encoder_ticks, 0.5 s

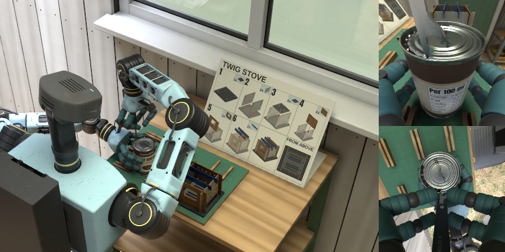R joints 123 -2 -106 75 -54 90 84, 417 63 176, -4 -10 -99, -98 22 2, 9, tips 19 -12 109, 19 13 109, -19 13 110, -19 -13 110. L joints 37 60 -57 115 -49 39 -166, 414 38 66, 7 -96 -26, -100 -7 0, 64, tips 19 40 131, 19 -40 131, -19 -41 131, -19 42 131. Torso joints 581. Base. Camera -690 -845 1415, 64 41 -65, 56 -83 2
3446,2021,846,2905,1438,3072,3001,9,19,-12,109,19,13,109,-19,13,110,-19,-13,110,2468,2725,1404,3358,1496,2489,163,64,19,40,131,19,-40,131,-19,-41,131,-19,42,131,581,0,0,2048

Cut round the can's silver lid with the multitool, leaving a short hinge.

3432,2030,842,2946,1410,3047,2918,9,19,-13,109,19,13,109,-19,-6,93,-19,5,95,2467,2722,1404,3352,1496,2491,161,49,19,29,130,20,-25,130,-18,-26,130,-19,26,130,581,0,0,2048
